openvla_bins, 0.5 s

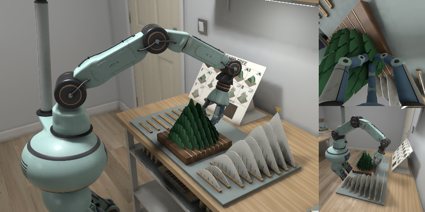R 220 70 1455, -30 93 22, 84 37 -40, 16, tips 0 -16 146, 14 8 147, -14 8 147. Base. Camera 797, -5 -90 -43

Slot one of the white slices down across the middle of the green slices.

128 120 124 128 128 128 27 128 128 128 127 127 128 128 127 128 128 128 128
